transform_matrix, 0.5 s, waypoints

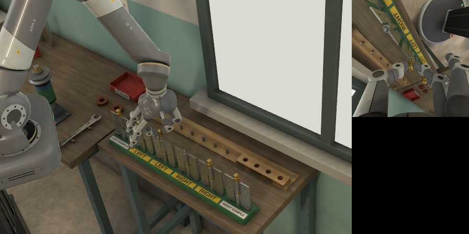R 460 87 171, -6 15 -99, -100 6 7, 8, tips 0 -15 174, 30 96 176, 0 16 177, -30 95 177. Camera 301 -1243 1365, 12 75 -65, 95 -28 -14
matrix: -0.067 -0.996 -0.057 0.460 -0.987 0.058 0.150 0.087 -0.146 0.066 -0.987 0.171; gripper: 0.008; thumb: 0.000 -0.015 0.174; index: 0.030 0.096 0.176; middle: 0.000 0.016 0.177; ring: -0.030 0.095 0.177

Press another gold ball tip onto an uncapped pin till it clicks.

matrix: -0.073 -0.994 -0.080 0.462 -0.985 0.059 0.165 0.086 -0.159 0.090 -0.983 0.167; gripper: 0.000; thumb: 0.000 0.018 0.155; middle: 0.000 -0.036 0.140; ring: -0.030 0.094 0.177
